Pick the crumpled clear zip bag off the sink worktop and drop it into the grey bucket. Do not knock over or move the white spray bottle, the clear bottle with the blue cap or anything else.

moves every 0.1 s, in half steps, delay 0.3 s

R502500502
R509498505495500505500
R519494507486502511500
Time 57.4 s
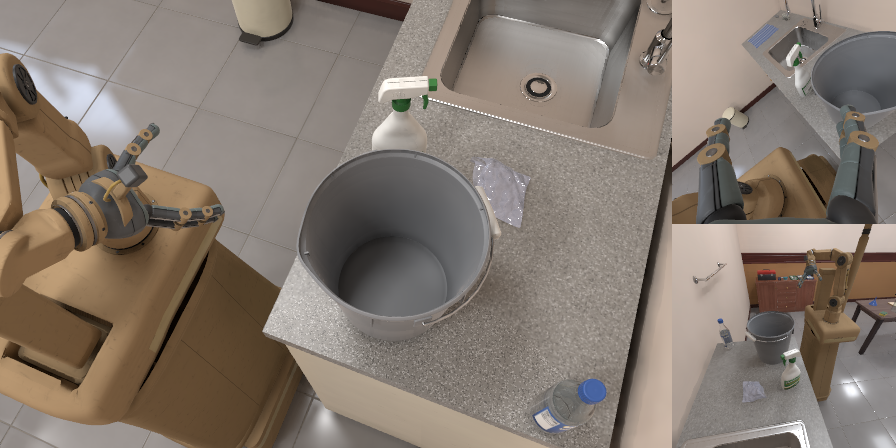C563 R438649343555550567556537426106t500437622i510562623m490562623e392623357

R534490510478502516500
R545490515473504521500
R558494520471508521500
R569496525469510518500
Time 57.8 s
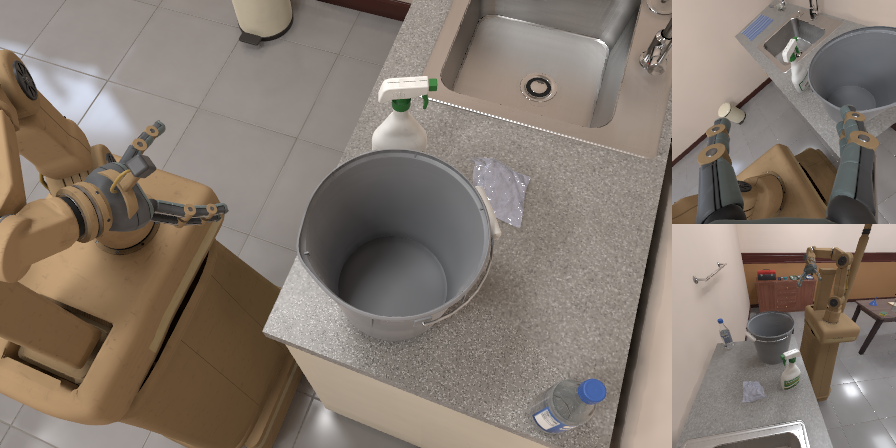C563 R440648344553558563554534423106t500437622i510562623m490562623e392623358

R582500531470514513500
R594506537471518511500
R600512542475518506500
R601516546480518499500
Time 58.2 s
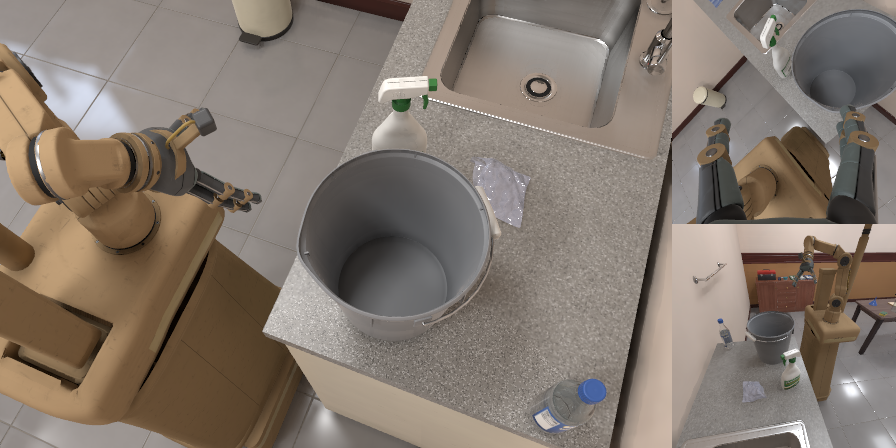C563 R453647348545578545545523414106t500436622i510562623m490562623e394623359

R600520548485518494500
R598522550488516492500
R596524553490516488500
R594526553491518485500
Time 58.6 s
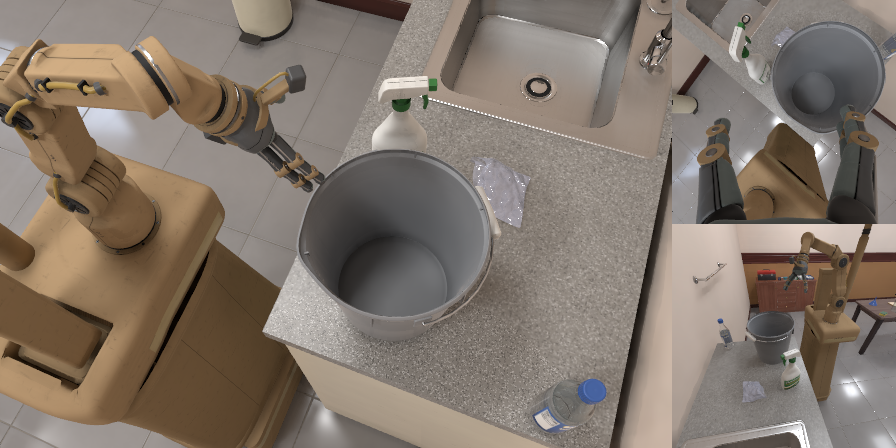C563 R475650357545586524532509406106t500436622i510562623m490562623e402624358

R594526553493516481500
R594528553494516479500
R592528553496516476500
R592528553497514472500
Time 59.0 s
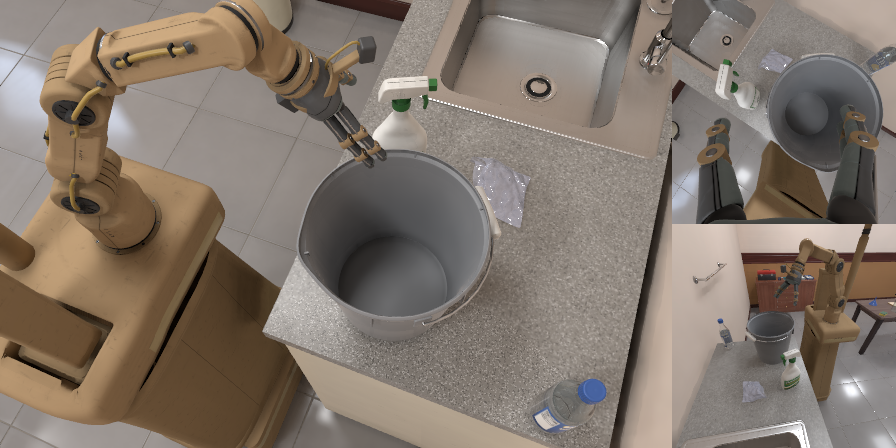C563 R495656367554583511520500402106t500436622i510562623m490562623e414628361

R568520543498510476500
R532508521
hold
hold
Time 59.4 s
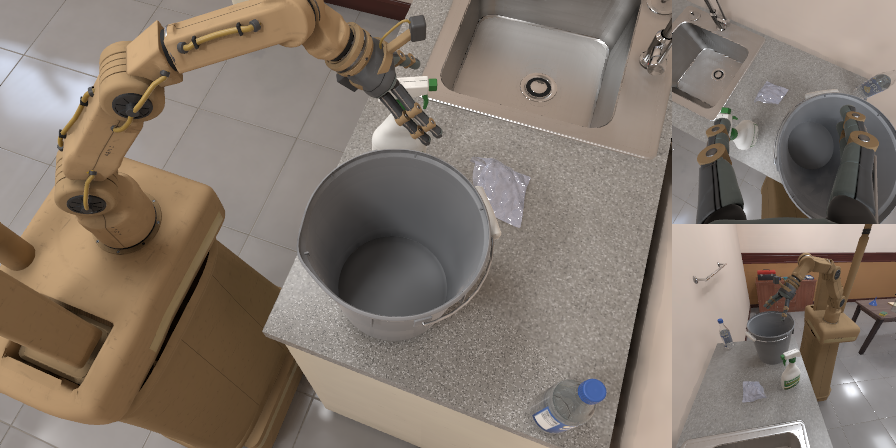C563 R515661378568573502509494401106t500436622i510562623m490562623e425634368

hold
hold
R502502502
hold
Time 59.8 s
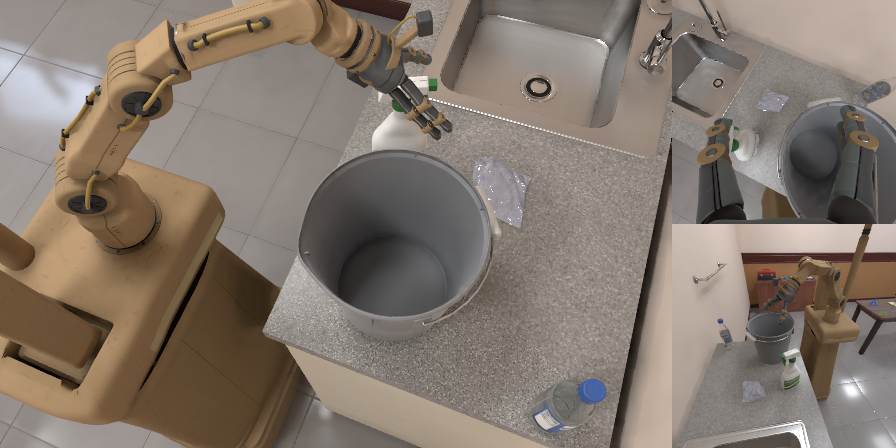C563 R517661379571571501508494400106t500436622i510562623m490562623e427636369

R502502502
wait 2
R506502499500502498500
R530508495496508490500
R553514491495514483500
R568518494494518477500
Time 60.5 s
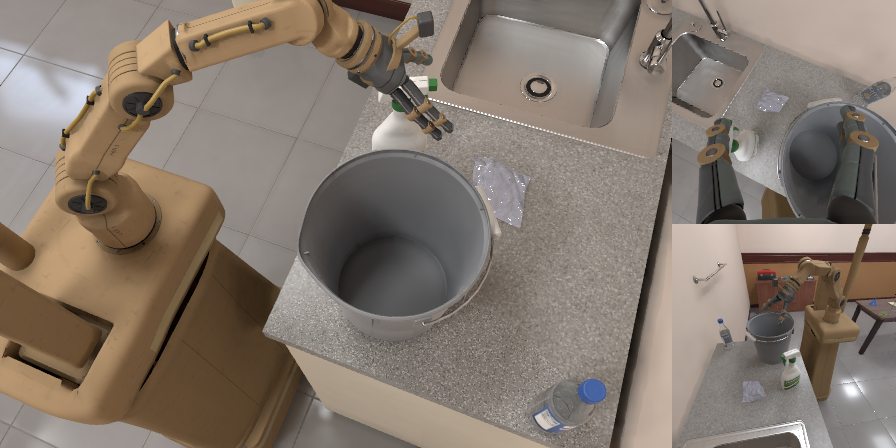C563 R517662379571571501508494400106t500436622i510562623m490562623e427636369

R571520500493516473500
R568520509497512468500
R566520519498506466500
R563522534500500465500
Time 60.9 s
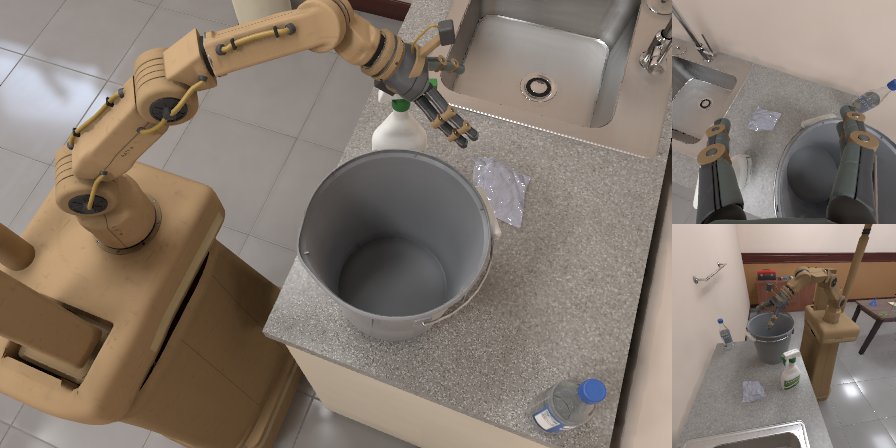C563 R529665377579561490496490401106t500436622i510562623m490562623e433642371

R556526545502494465500
R545528551503490471500
R533528549505488479500
R517518530504490487500
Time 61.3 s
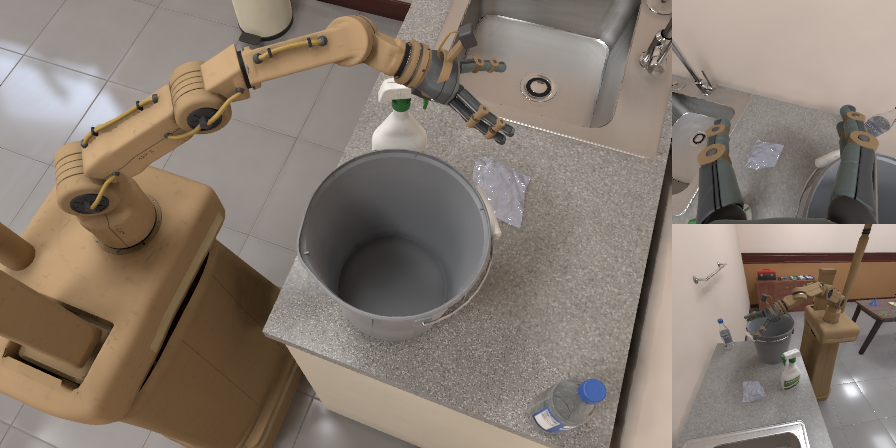C563 R543669382591540487490491401106t500436622i510562623m490562623e440653375

R506504511
hold
hold
hold
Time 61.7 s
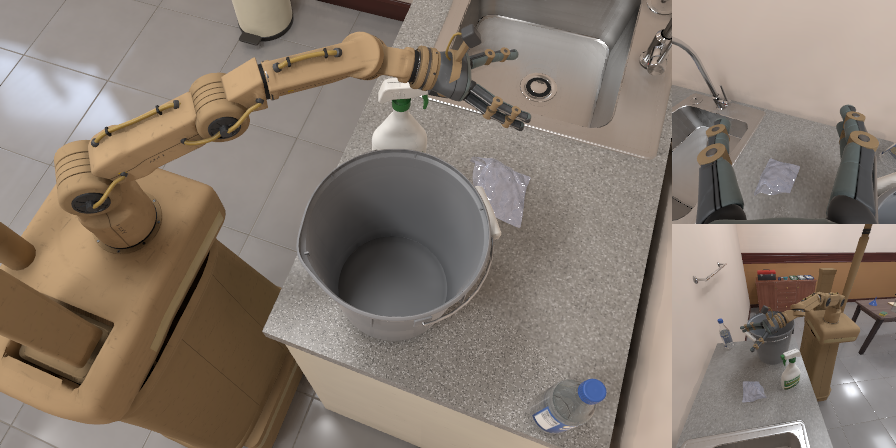C563 R549674390596528494496494400106t500436622i510562623m490562623e443663378

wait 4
R500502502
R500508502e500512502
R500518502e500522502
R500528500e500530500
R500538500e500538500
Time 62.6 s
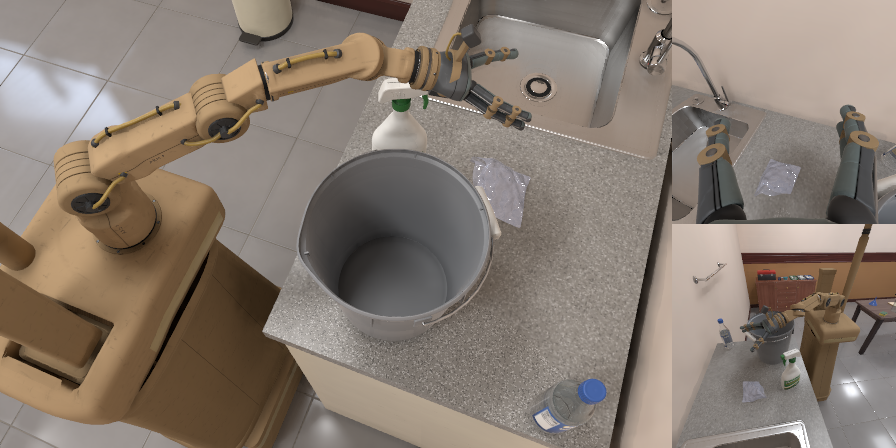C563 R549674390596528495496495400106t500436622i510562623m490562623e443663378

R500546502e498540500
R500552502e498534500
R498544502e498534500
R498542500e498538500
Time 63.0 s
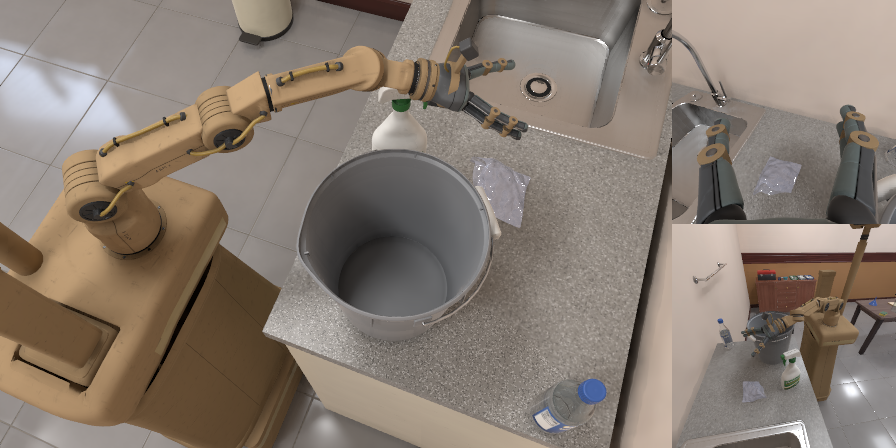C563 R549680390596528495496495400106t500436622i510562623m490562623e443670378

R500544500e500542500
R500540500e500542500
R500542502e500542500
R500542502e500542502
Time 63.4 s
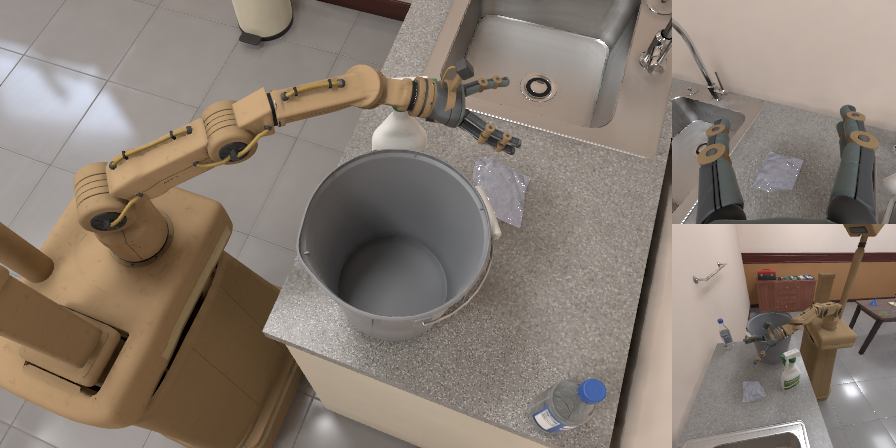C563 R549691390596528495496495400106t500436622i510562623m490562623e443678378

R500538500e500540500
R500540500e500540500
R500542500e500540500
R500540502e500542502
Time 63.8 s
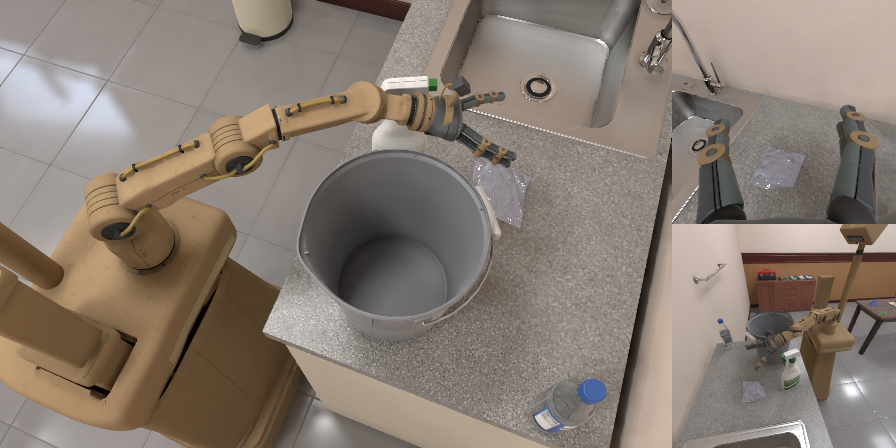C563 R549701390596528495496495400106t500436622i510562623m490562623e443687378

R500540502e500540502
R500538502e500538500
R500538500e500536500
R500538500e500538500
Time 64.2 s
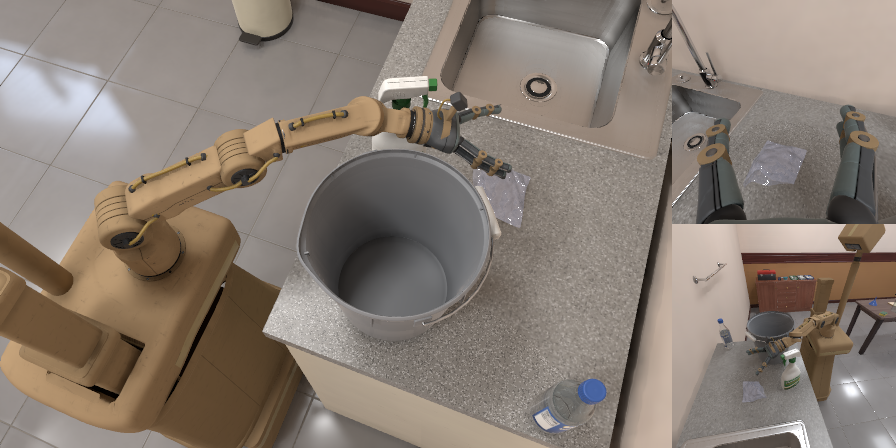C563 R549709390596528495496495400106t500436622i510562623m490562623e443696378

R500538500e500538500
R498538502e500538500
R498540502e500542502
R500542500e500546502
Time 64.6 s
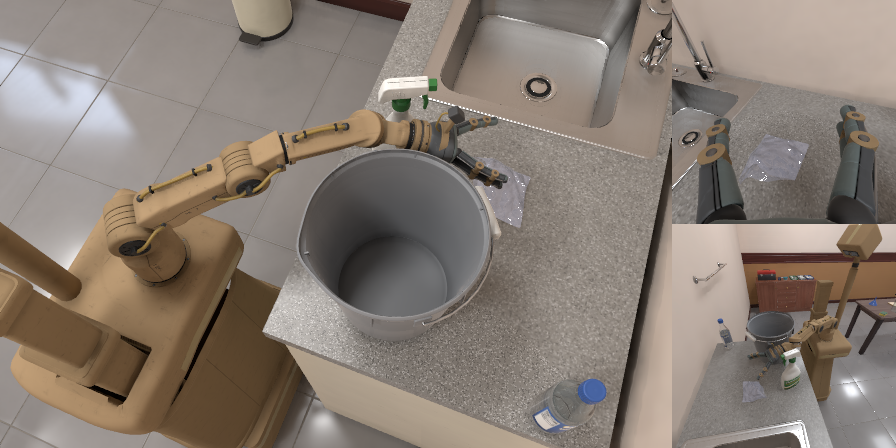C563 R549718390596528495496495400106t500436622i510562623m490562623e443705378

R500540500e500546500
R500532500e502548502
R500522502e502536502
R500512502e500516502
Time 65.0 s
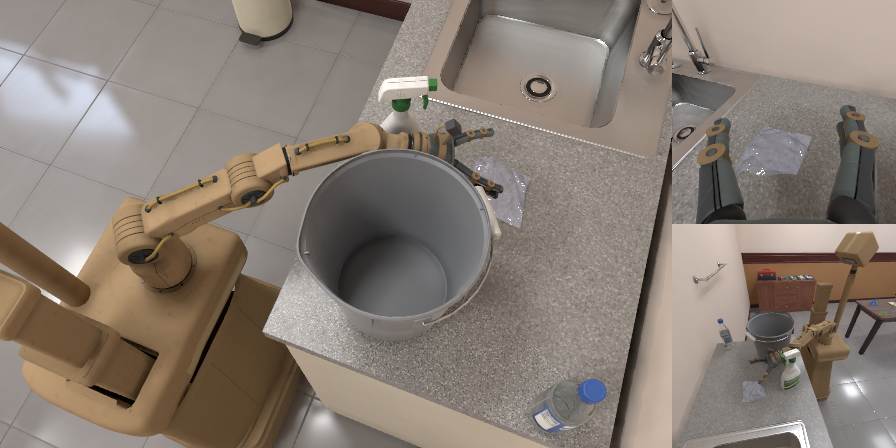C563 R549727390596528495496495400106t500436622i510562623m490562623e443714378

Re500504502
hold
hold
R509528492500500498500
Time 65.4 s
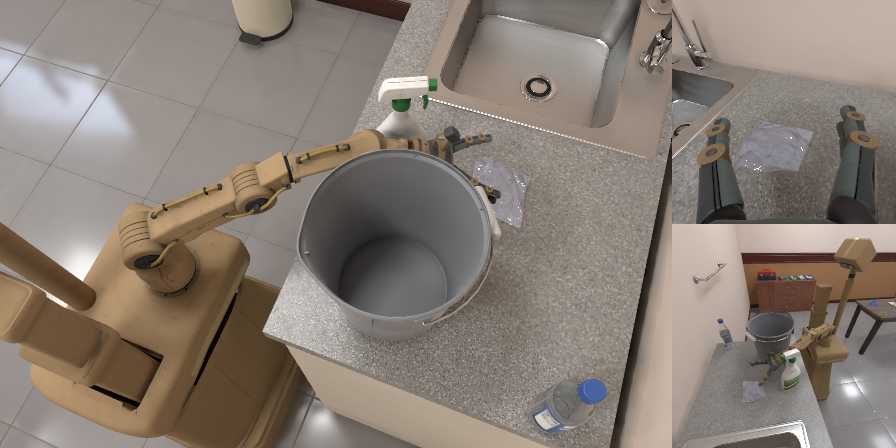C563 R549731390596528495496495400106t500436622i510562623m490562623e443721378

R518558487501498496500
R518576499502492498500
R511580516502488502500
R504570522502488502500
R501556516502492502500
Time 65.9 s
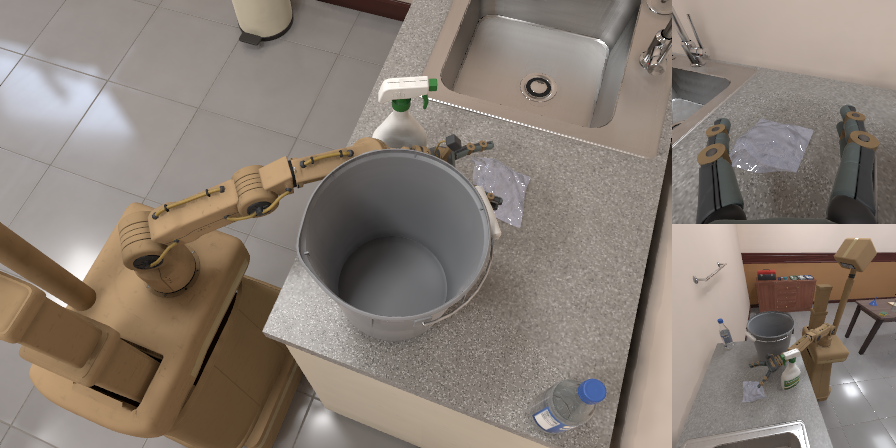C563 R550737388596526495496495400106t500436622i510562623m490562623e444724377

R499542508501496504500
R499530504
R500516502500498502500
hold
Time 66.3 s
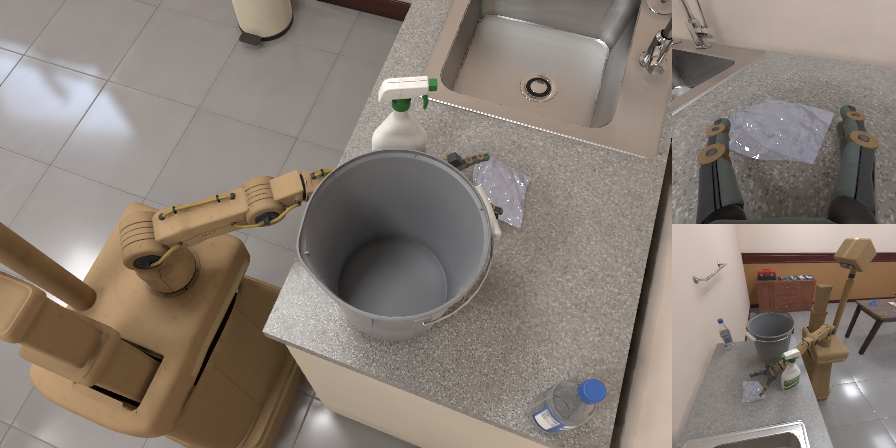C563 R552752392596527503504497400106t500436622i510562623m490562623e446733377

hold
hold
hold
hold
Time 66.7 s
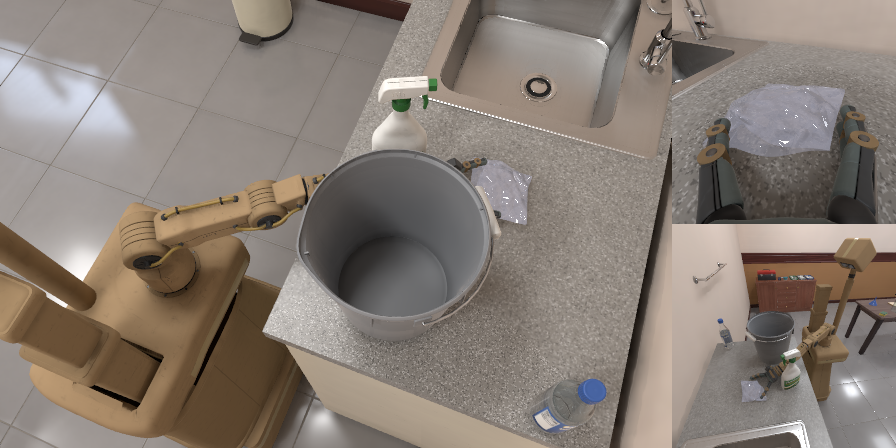C563 R552757392596529504505497400106t500436622i510562623m490562623e446735377

Rt500503499i500497499m500497499
Rt500505501i500489502m500489502
Rt500523506i500475505m500475505
Rt500531506i500475504m500475504
Rt500532504i500475502m500475502
Rt500529500i500476499m500476499
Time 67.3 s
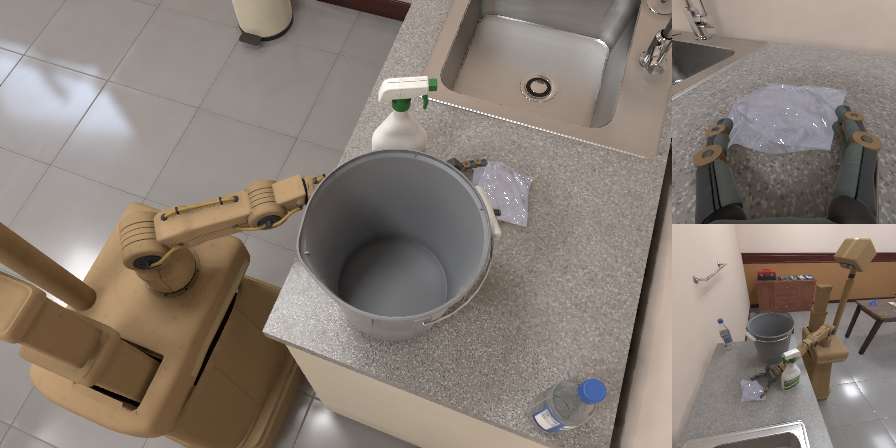C563 R552756392596529504506497400101t500441623i510555624m490555624e446735377

Rt500522498i500476497m500476497
Rt500517496i500477495m500477495
Rt500513493i500481493m500479493
Rt500509494i500487494m500485494
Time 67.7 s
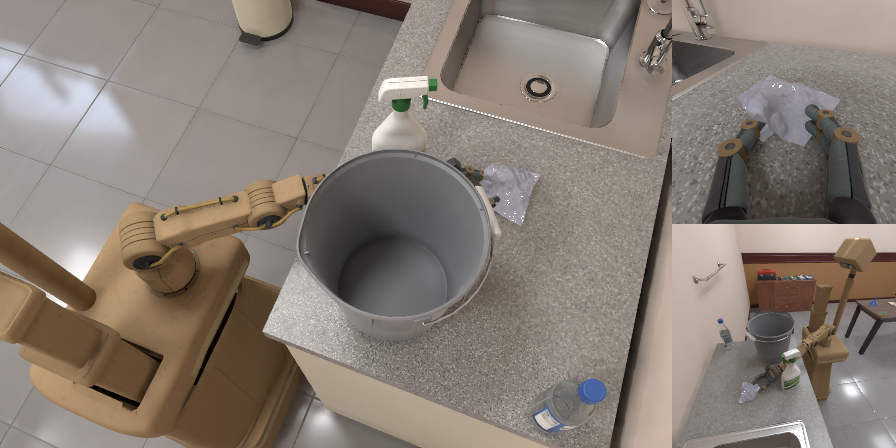C563 R552756392596529504506497400033t500478628i510525627m490526627e446735377

R500500502
hold
hold
hold
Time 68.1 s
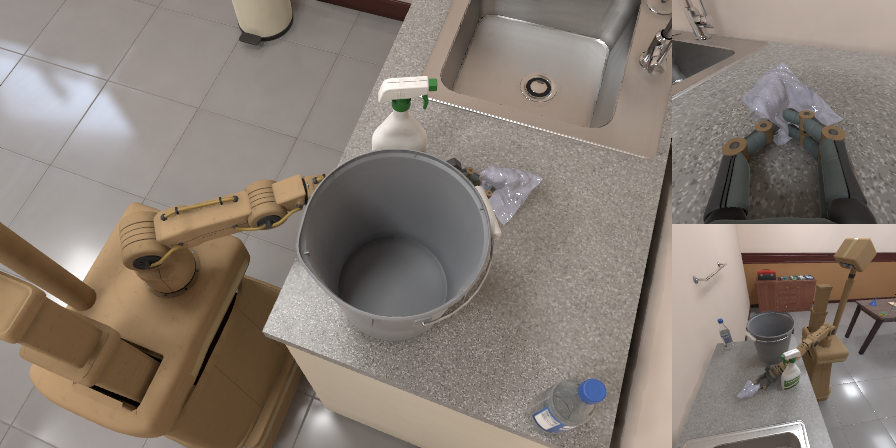C563 R552756392596529504506497400000t500491623i510505621m490506622e446735377

R500498500t500501500i500503503m500504502
R500496500i500500503
R500496500i500499502
R500492500i500495500
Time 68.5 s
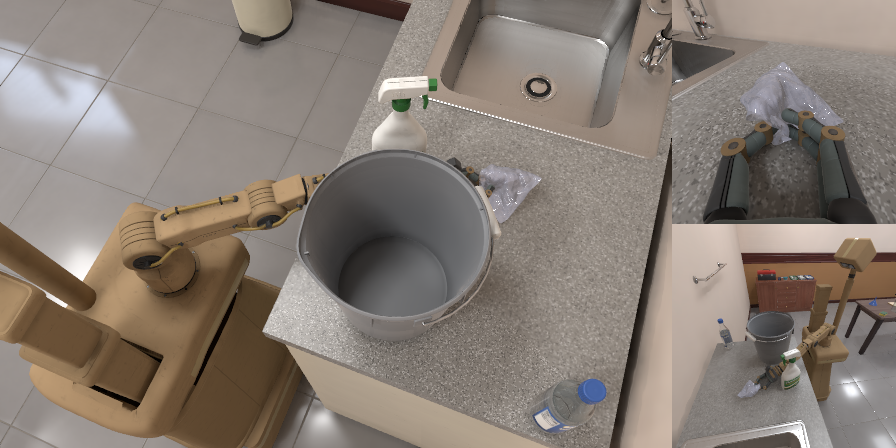C563 R552756392596529504506497400000t500491623i510504621m490505621e446735377

R499472496500502498500i500494499
R498448490499506496500t500502499i500497499
R493430483498510498500t500514493i500490494m500490496
R488418480496514501500t500525485i500481489m500481491
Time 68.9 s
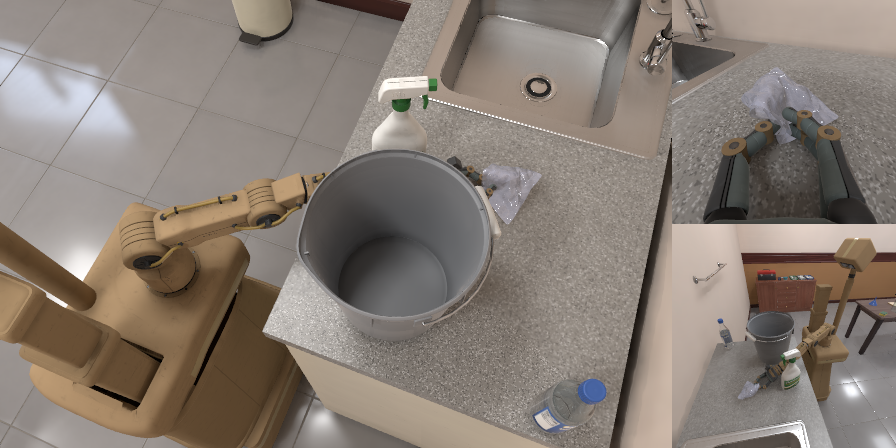C563 R552754392596529504505497400002t500491623i510505624m490509623e446734377

R483422493496510503500t500531477i500475483m500477486
R478434512497504505500t500530478m500478487
R484462513499502504500i500475484
hold
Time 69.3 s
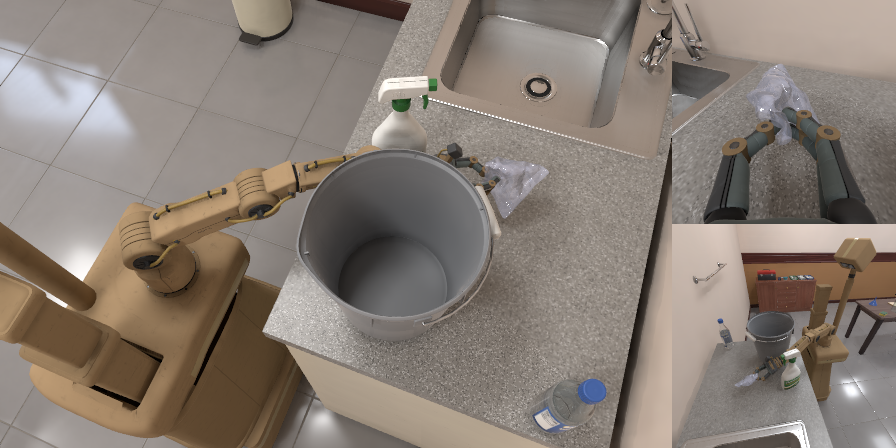C563 R550738388596528496497495400000t500493622i510504623m490506622e445724377

Rt500529479
hold
Rt500528480
hold
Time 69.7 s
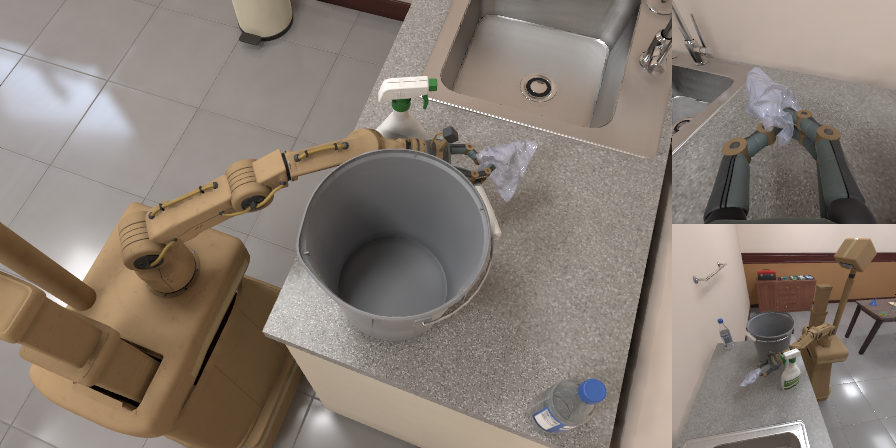C563 R547732390595530495496494400000t500494621i510504623m490506622e442718378

hold
hold
R500498502
R500492502e500494500
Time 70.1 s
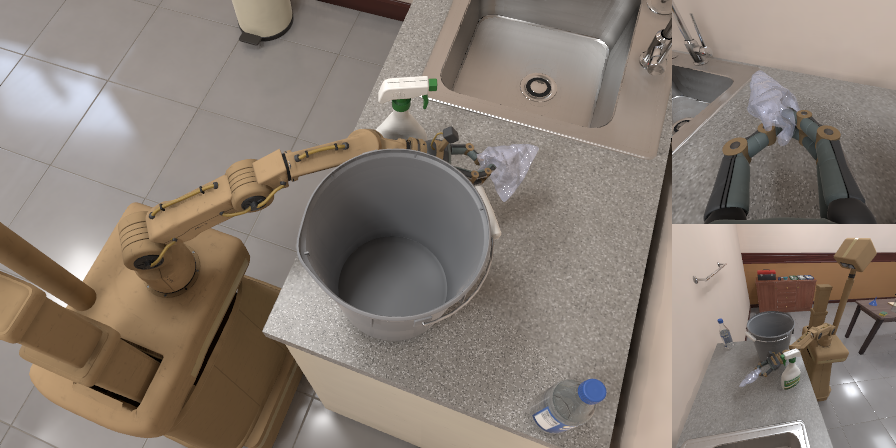C563 R547732390595530495496494400000t500495621i510505623m490506622e442719378

R500482500e500482500
R500470500e500470500
R500460500e500466500
R500452502i500473483e502470502
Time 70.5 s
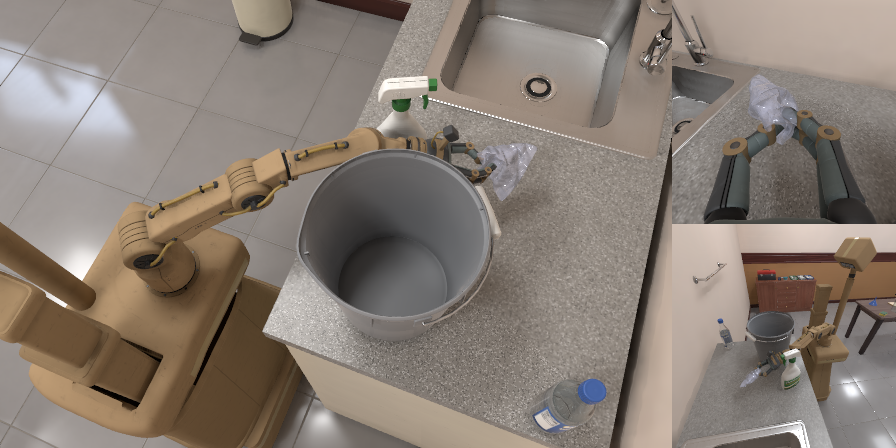C563 R547730390595530495496494400000t500495621i510505624m490506622e442718378

R500456502e502470502
R500464502e500464500
R502464500e500464500
R502462500e500462500
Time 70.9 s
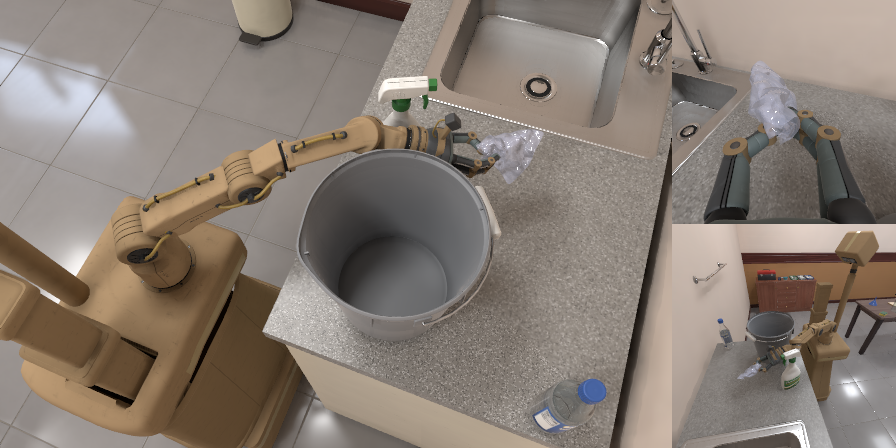C563 R547721390595530495496494400000t500495620i510506624m490507623e443711378

R500460502e500460500
R500462502e500460500
R500462500e500460500
R500460500e500462500
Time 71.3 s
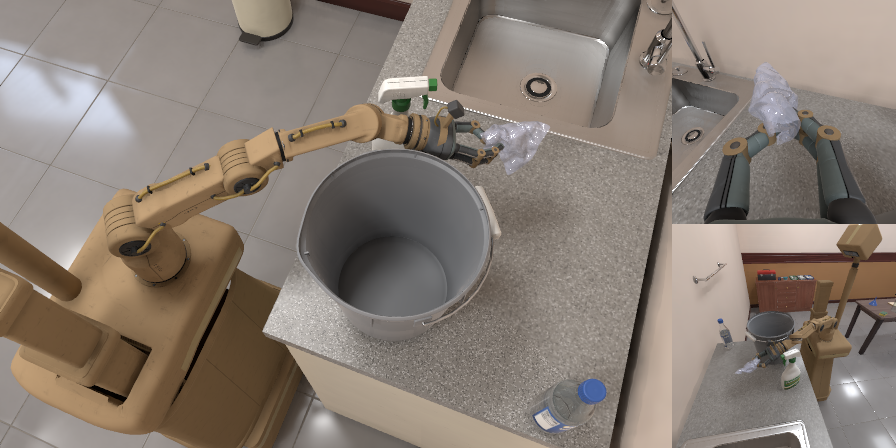C563 R547714390595530495496494400000t500495621i510506624m490507623e443703378

R500460502e500462500
R500462502e500460500
R500462502e500460500
R500462500e500460500
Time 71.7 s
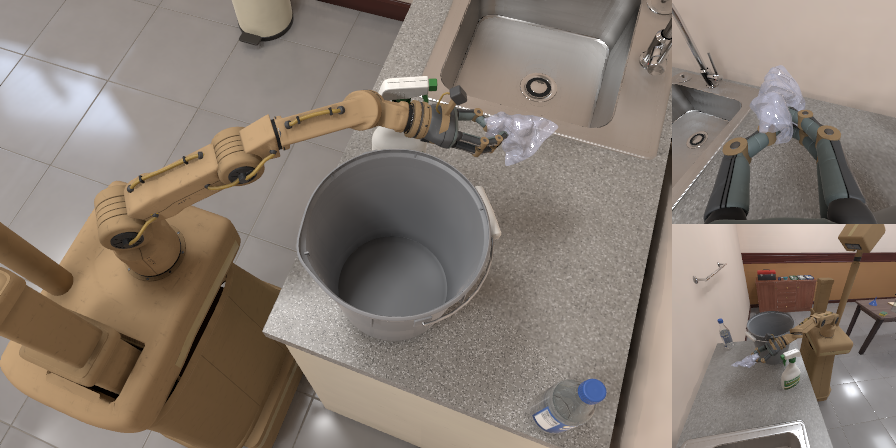C563 R547704390595530495496494400000t500495621i510506624m490507623e443694378

R500462500e500462500
R500468500e500462500
R500478502e498462500
Re500478500
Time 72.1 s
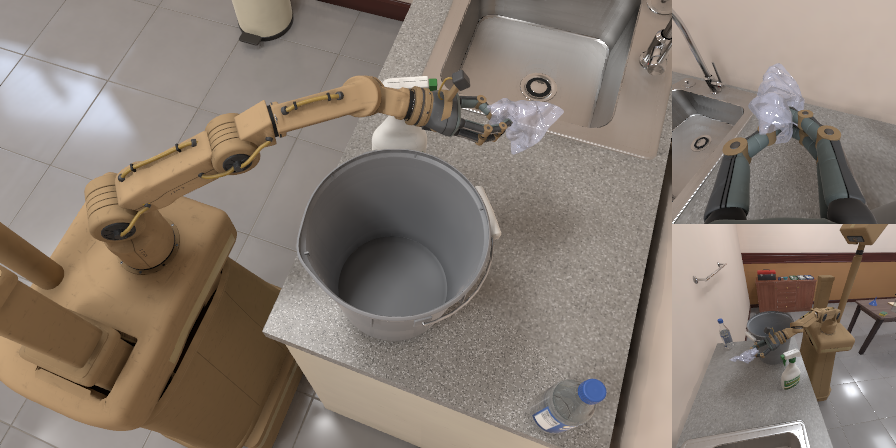C563 R547696390595530495496494400000t500495621i510506624m490507623e443686378

hold
hold
hold
hold
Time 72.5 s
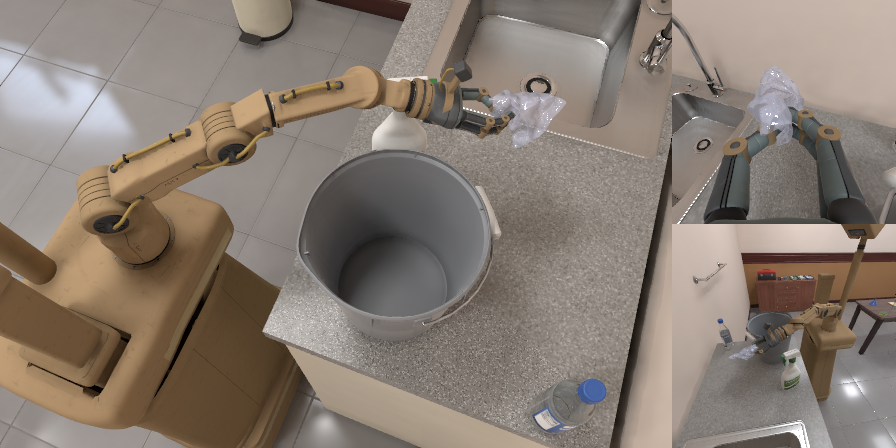C563 R548692390595530495496494400000t500495621i510506624m490507623e443679378

hold
hold
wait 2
R481468497503504508500
R460438491507506517500
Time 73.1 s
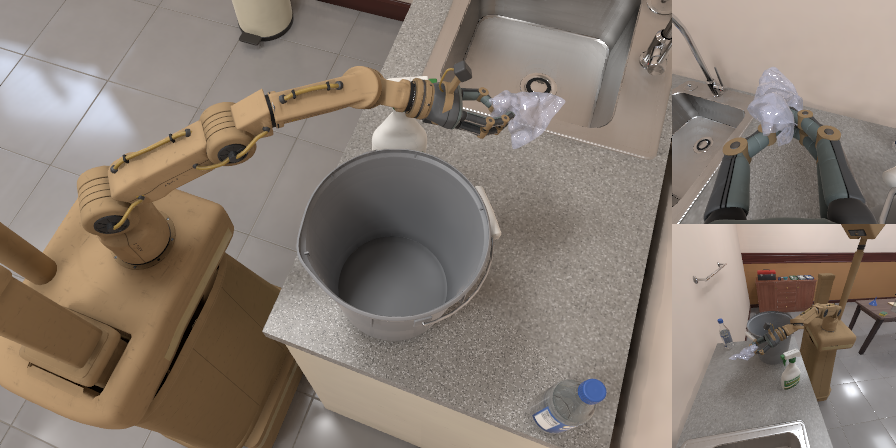C563 R547692390595530495496494400000t500495621i510506624m490507623e443679378

R443426485508504523500
R431424477508502525500
R425428466509502527500
R422438457509502527500
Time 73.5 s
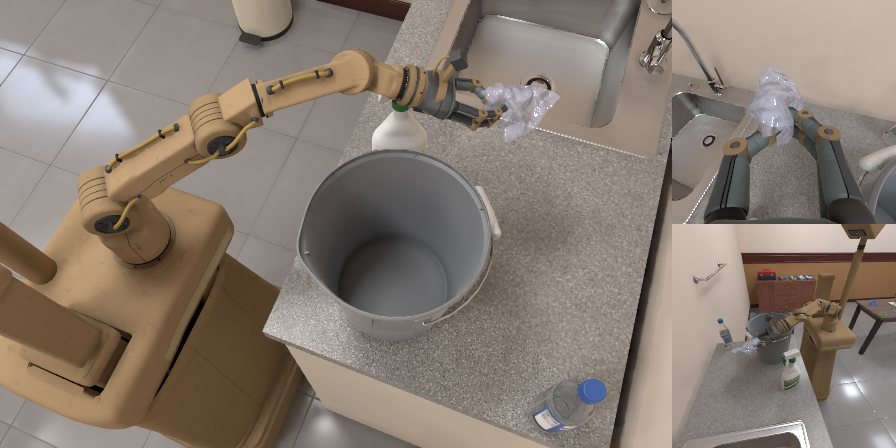C563 R542683388592538493494497400000t500495621i510506624m490507623e440673377

R420450449509502527500
R420464439507502527500
R427490429505502532500
R434518424504504534500
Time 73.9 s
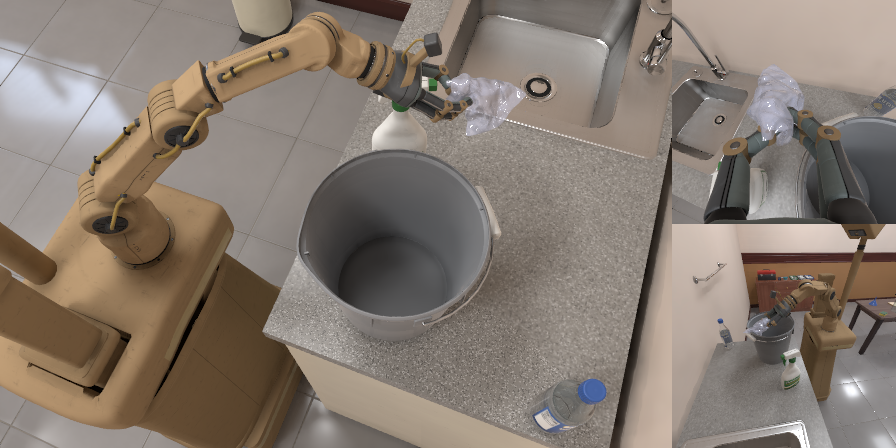C563 R525669380584555496493503400000t500495621i510506624m490507623e431658372

R446542424502504534500m500477486
R457560424499504533500
R467572426497504531500
R474578431497504529500
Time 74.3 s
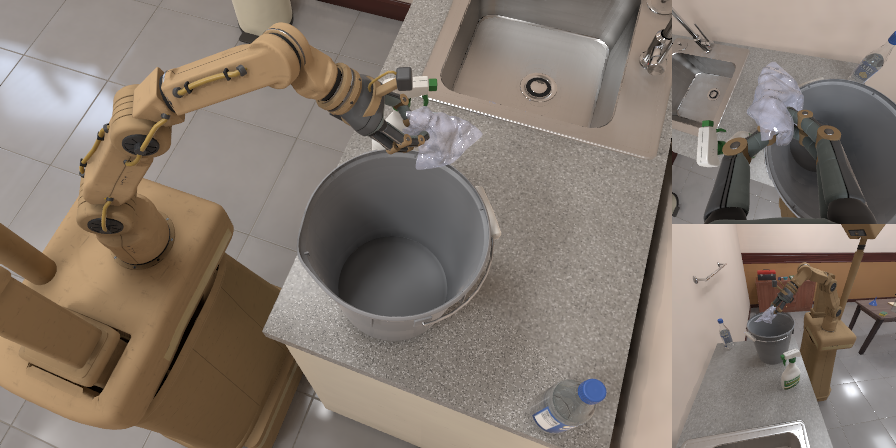C563 R510668365570572497491505401000t500494621i510505624m490507623e423651365

R480586443498502527500
R486588452498502523500
R490578467497502519500
R495562483498500513500
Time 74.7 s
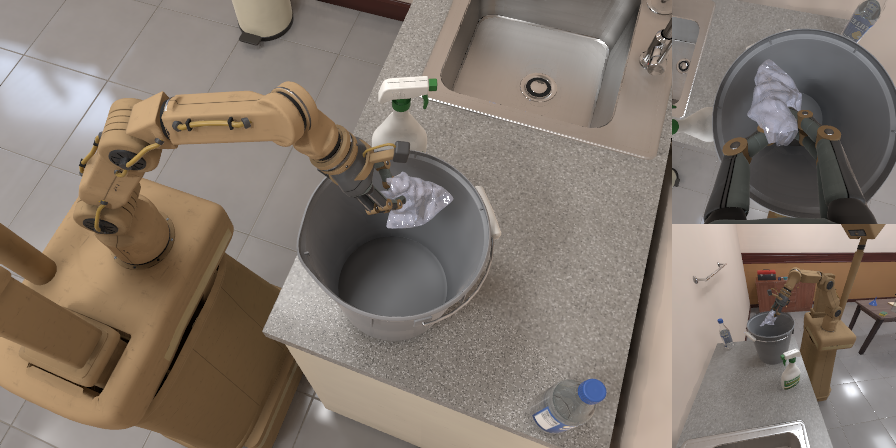C563 R502684349553585496488502401000t500494621i510505624m490507623e421650359

R497534494499500506500
R498512500
R500502502498500502500
hold
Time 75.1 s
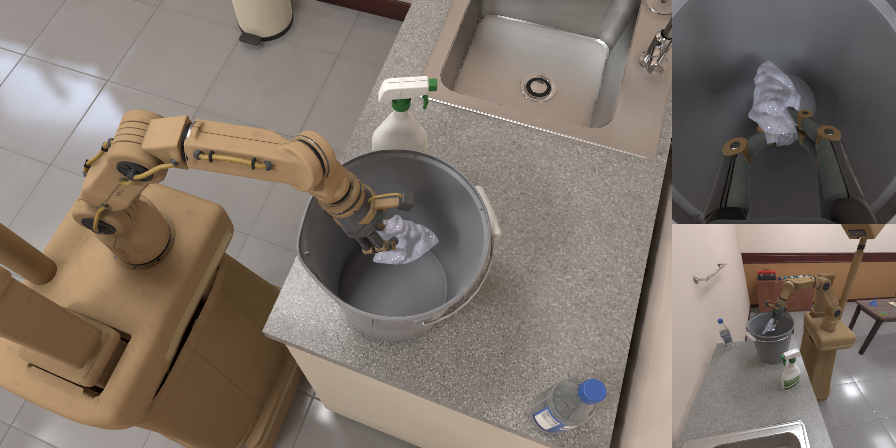C563 R500699343543590495488500401000t500494621i510506624m490506623e424652356

hold
hold
hold
hold
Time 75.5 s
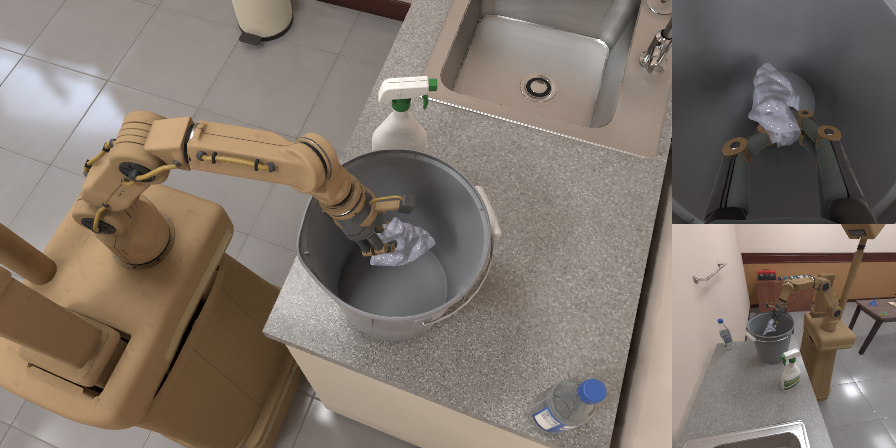C563 R500701343541591495488500401000t500494621i510506624m490506622e424652356

Rt500524485i500477487m500482491
Rt500498502i500504501m500506503
Rt500459506i500541503m500539505
Rt500443501i500553500m500550502
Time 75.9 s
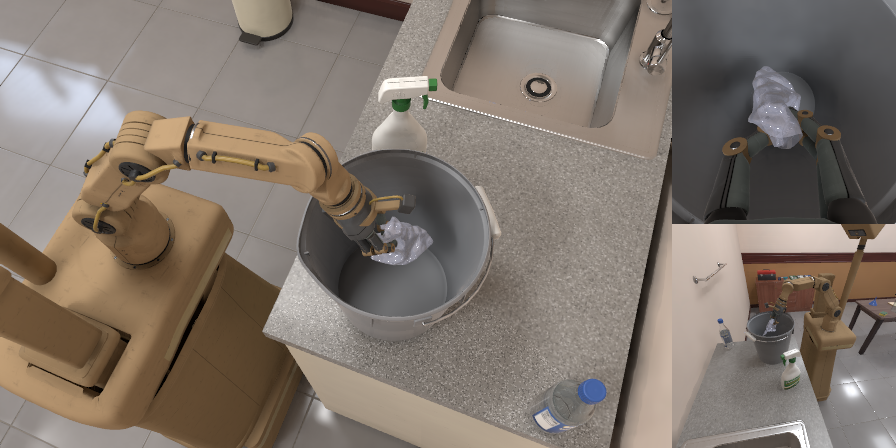C563 R500701343541591495488500401000t500494621i510506624m490506622e424652356

Rt500450497i500549496m500545498
Ri500527494m500528495
Rt500491496i500511496m500513496
hold
